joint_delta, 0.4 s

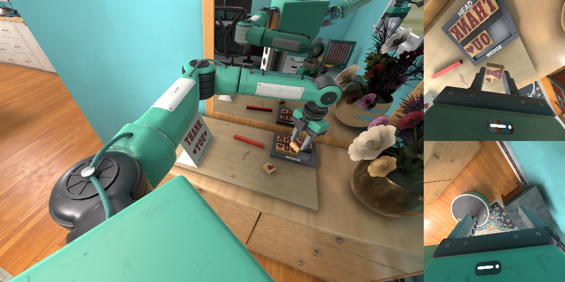R joints 22 114 -5 125 119 -91 29, 374 -439 347, 0 0 -100, 1 -100 0, 110. L joints 92 38 -93 87 91 -88 34, 666 218 155, -1 0 -100, -27 -96 0, 41. Torso joints 549. Base. Head 50 44. Camera 119 75 614, 45 55 -70, 77 -64 0

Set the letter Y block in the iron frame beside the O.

R502500498500500500500500 L506501490456508508868492 B500500500
